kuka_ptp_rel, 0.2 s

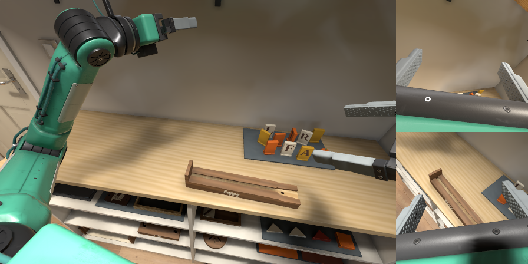R joints 65 44 -24 141 -96 84 13, 427 -110 397, 48 71 -52, 88 -41 25, 110. L joints 56 51 -15 131 48 -70 -127, 579 261 492, 93 -35 -7, -31 -90 32, 110. Torso joints 655. Base. Camera 135 31 594, 70 27 -66, 35 -94 0

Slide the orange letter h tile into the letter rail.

R: PTP_REL {A1 0.10, A2 0.05, A3 0.10, A4 0.32, A5 0.09, A6 0.06, A7 0.31}
L: PTP_REL {A1 0.04, A2 0.09, A3 0.12, A4 0.22, A5 0.08, A6 -0.13, A7 0.12}
SET_base({forward 21.2, left 29.4, turn_left 5.65})
